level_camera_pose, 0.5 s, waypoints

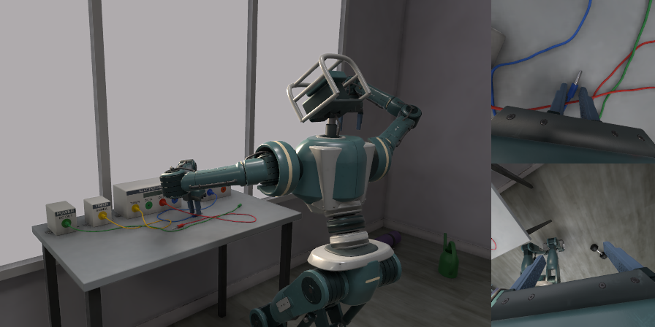R 494 197 1783, 0 100 0, 87 0 50, 110. L -200 539 1521, 12 97 21, 87 0 -50, 24. Base. Camera 562, 0 21 98, 100 -2 0
R623549696500600500587500550110 L450635630512597521587500450024 B500500500

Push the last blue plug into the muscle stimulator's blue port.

R624549696500600500587500550110 L450636629513597521586500449024 B500499500
